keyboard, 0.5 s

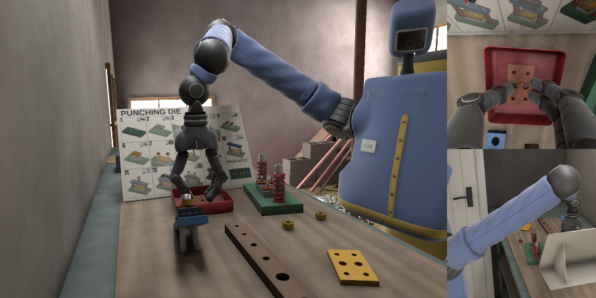R -71 236 781, 1 100 -1, 97 0 25, 30, tips 0 -27 177, 15 25 178, -15 25 179. Camera 281, 0 15 99, 100 3 0

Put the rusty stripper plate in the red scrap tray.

> z21 thumb 0 -18 3 index 0 12 2 middle 0 13 2
